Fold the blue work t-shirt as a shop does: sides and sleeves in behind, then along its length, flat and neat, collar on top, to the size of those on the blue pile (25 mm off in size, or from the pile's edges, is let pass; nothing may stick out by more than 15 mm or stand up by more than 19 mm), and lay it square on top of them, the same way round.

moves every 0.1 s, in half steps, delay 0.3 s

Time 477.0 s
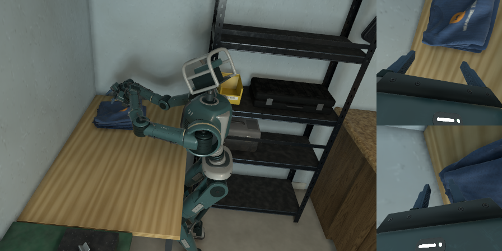C534 R382779745430564531565575491044e488753695 L421748664458578547590544507110e463715566

R498520499500502500500
R500510500
R500504500
hold
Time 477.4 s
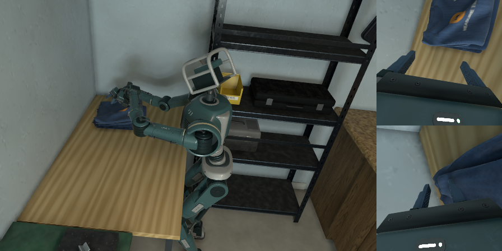C534 R382786745430563533564577490044e488754694 L421748664458578547590544507110e463715566

hold
R495502503
R490502505
R488502508
R488500508
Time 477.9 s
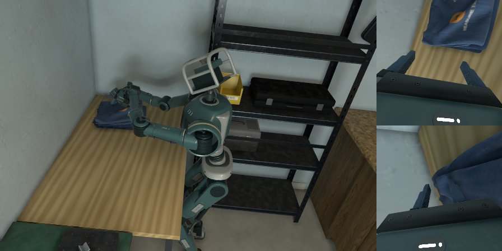C534 R381786745430563533564576490044e488753694 L421748664458578547590544507110e463715566

R492502506
hold
hold
hold
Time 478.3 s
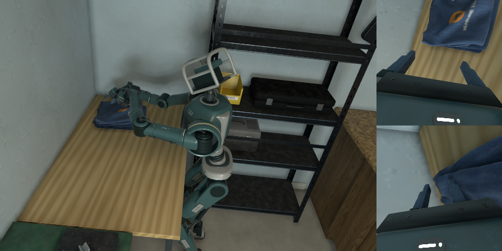C534 R379786747430563533564576490044e485749695 L421748664458578547590544507110e463715566

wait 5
R493500502502500504500
R488500505503502505500
R484500507503502505500
R484502507503502505500
R484502507502504507500
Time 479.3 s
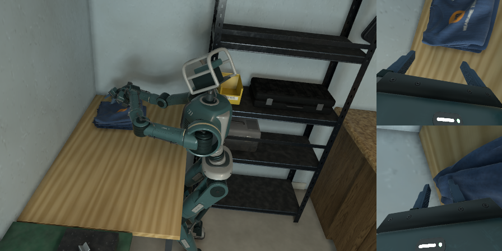C534 R378786747429561534562578490044e484747694 L421748664458578547590544507110e463715566

R486500507502504507500
R492500503
R497502500502500501500
hold
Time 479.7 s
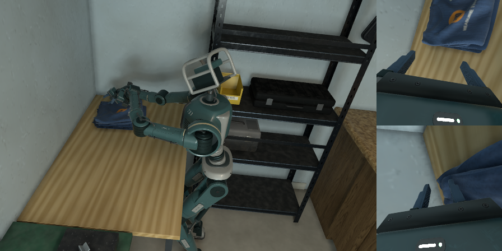C534 R375786748427558536559580490044e480739694 L421748664458578547590544507110e463715566

hold
hold
hold
hold
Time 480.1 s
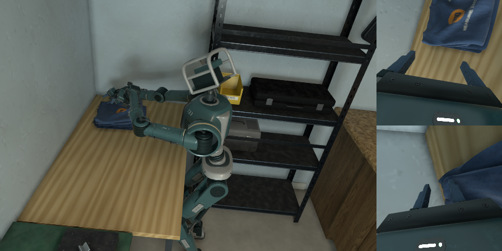C534 R375786748427557537558581490044e480738694 L421748664458578547590544507110e463715566

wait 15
R500490500
R500478500
R506464500500500497500
R511450499500498494500
R527444499497494492500
R541444498495490490500
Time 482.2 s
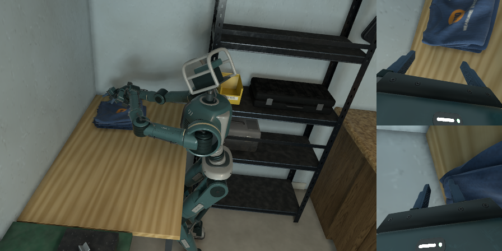C534 R375783748427557537558581490044e482743694 L421748664458578547590544507110e463715566

R556450496492486488500
R569454496490482487503e534528524
R578466495490480484500
R583478495490480484500
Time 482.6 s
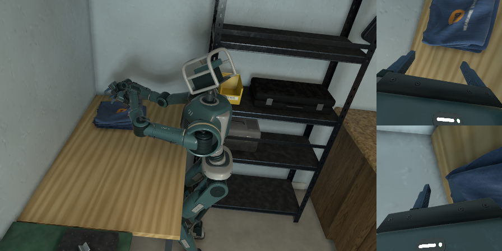C534 R383771748429564530565576492044e488750698 L421748664458578547590544507110e463715566

R585486496490480484500
R588490496489482485500
R589494497490484484500
R589498497490486484504
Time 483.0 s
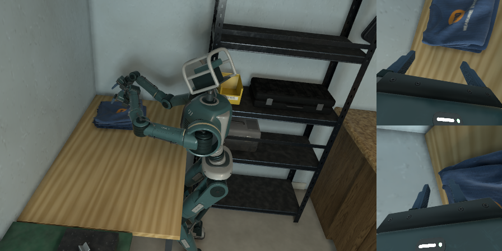C534 R400765747434573516574567497047e497755704 L421748664458578547590544507110e463715566

R585502499490486484500
R581508498490488484500e534512516
R569514499493490486500
R559516498495492488504
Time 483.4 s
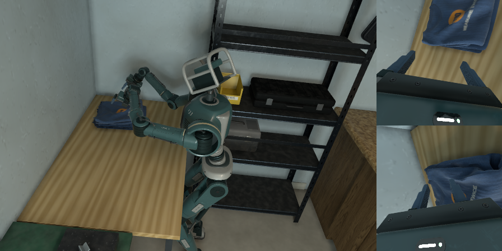C534 R417764747440580506580560501051e506758710 L421748664458578547590544507110e463715566

R545514499495494490500
R531512500497496492500
R514506502
R504502501
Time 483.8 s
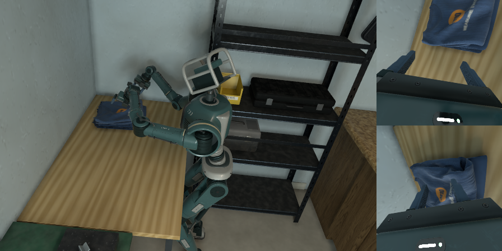C534 R431767747448585499585552504055e512761712 L421748664458578547590544507110e463715566

hold
hold
Re492502491
Re482506482
Re474510475
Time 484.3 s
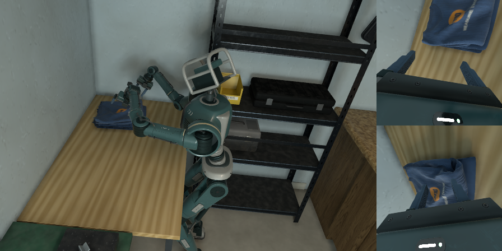C534 R434768747450587498587550505055e513761712 L421748664458578547590544507110e463715566

hold
hold
L500498500
hold
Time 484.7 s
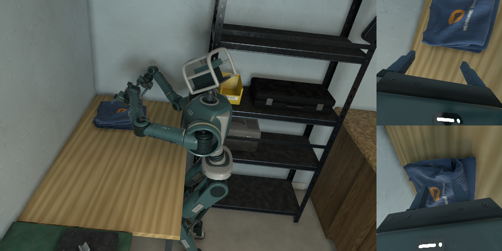C534 R434768747450587497586550505055e509762708 L421748664458578547590544507110e463715566

hold
hold
R503502503500500503500
R505504507500502503497
R509508511500504503500
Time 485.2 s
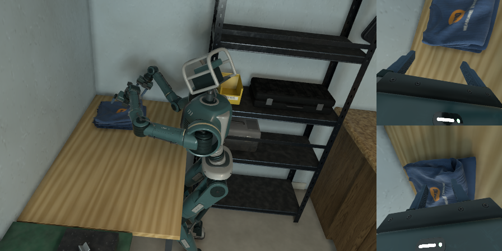C534 R434768747450587498587550505055e509762709 L421748664458578547590544507110e463715566

R511510515499506504500
R515514516500508506500
R517518517500508506497
R515522516500508503500
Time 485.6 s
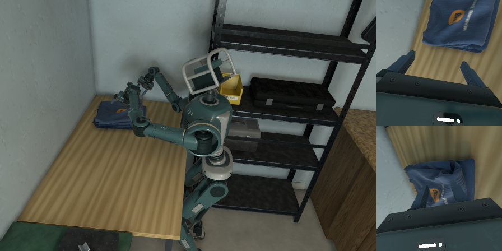C534 R435769749448585499585552502052e512764708 L421748664458578547590544507110e463715566

R514522515500506503500e511514491
R514522512500506500500
R512520508500506500500
R509516505
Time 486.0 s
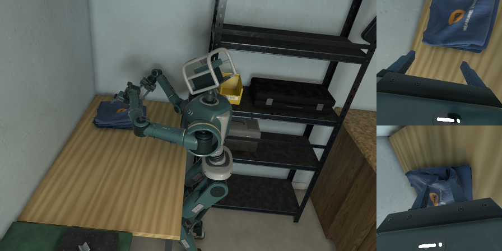C534 R439774753445584502584555497049e515767707 L421748664458578547590544507110e463715566

R505512504500502500500
R502506501
hold
hold
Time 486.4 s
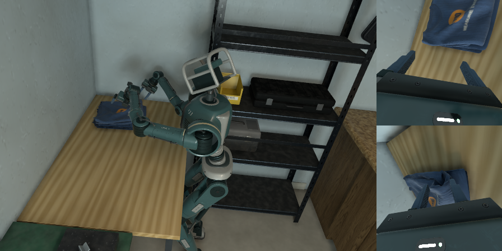C534 R440777754445584503584555495049e517769706 L421748664458578547590544507110e463715566

hold
R500504500498498499500
R500508500496498499500
R502512501493496499500
R503516500491494498500
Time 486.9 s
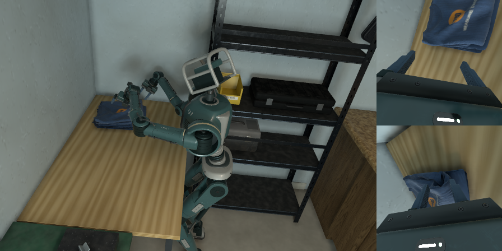C534 R441778754446584503584554495049e517769706 L421748664458578547590544507110e463715566

R503518500490494497500
R503522500490494497500
R503524500491494498500
R501526498491496498500
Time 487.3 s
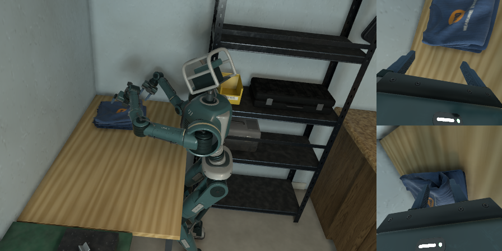C534 R441781754447585496585553495049e516768707 L421748664458578547590544507110e463715566

R501526498494496498500
R501526498494496498500
R501524498496498499500
R500518497
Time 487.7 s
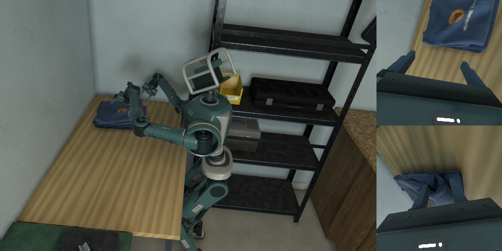C534 R441786754449585489586551495049e516767708 L421748664458578547590544507110e463715566

R500514497
R500508500498500499500
R500504500
hold
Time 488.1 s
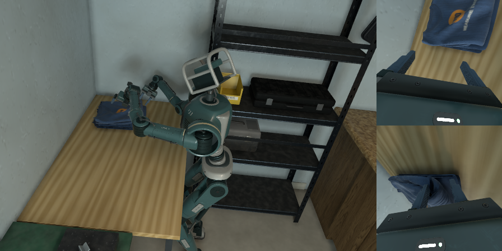C534 R441791753450585486586550495049e517768707 L421748664458578547590544507110e463715566

hold
R501502498500500500492
R500502497500500500485
R501502496
R501500496500500500489
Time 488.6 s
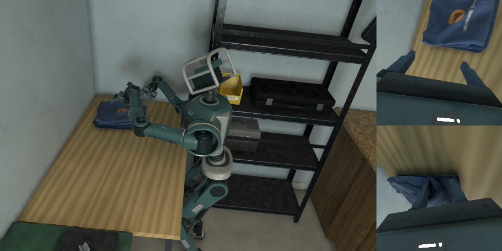C534 R441791753450585486587550495049e516768707 L421748664458578547590544507110e463715566

R501502496
R500502497500500500493
R500502497
R500502497
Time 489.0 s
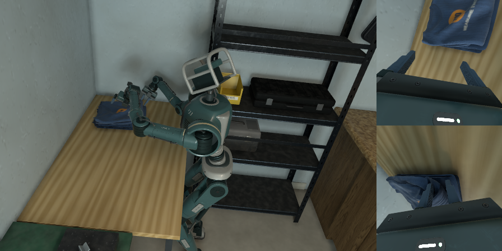C534 R441791752450585486587550495027e517768707 L421748664458578547590544507110e463715566

R501502498500500500493
R501502498
hold
hold
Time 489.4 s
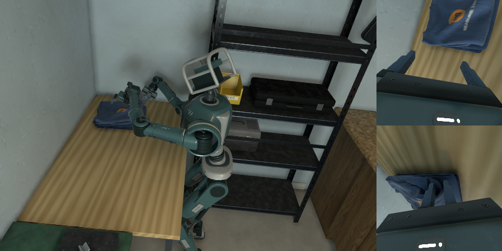C534 R441792752450585486587550495016e517769707 L421748664458578547590544507110e463715566

R500500500500498500494
hold
hold
R500502500500500500503
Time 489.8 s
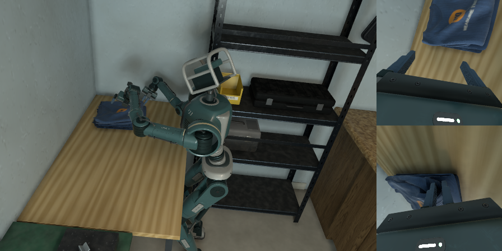C534 R442792751450585486587550495005e517769706 L421748664458578547590544507110e463715566

R500502500500502500495
hold
hold
hold
hold
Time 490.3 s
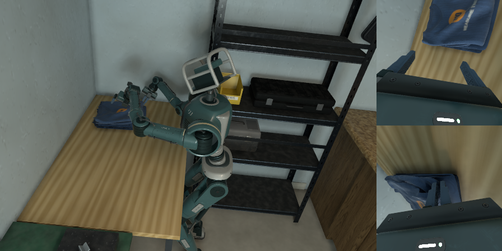C534 R441792752450585486587550495003e517769706 L421748664458578547590544507110e463715566

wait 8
R502502501
R503502503
R506502502
R507500504
R507500504
R507502504
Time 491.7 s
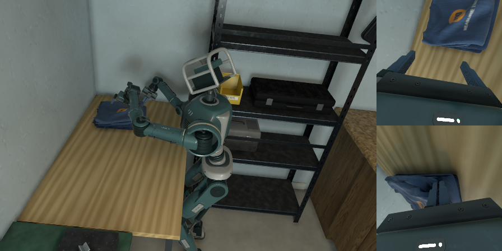C534 R442792752450585486586550495003e518769706 L421748664458578547590544507110e463715566

R510502503
R512502505
R510502506e500502497
R509502505
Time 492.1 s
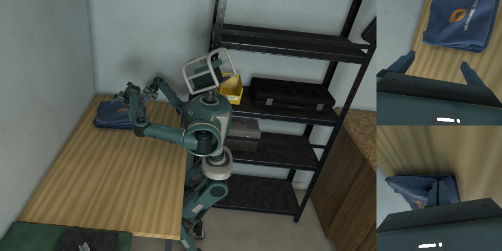C534 R443793752450585486586550495003e519770707 L421748664458578547590544507110e463715566

R507502504
R507502504
R506502502
R504500501
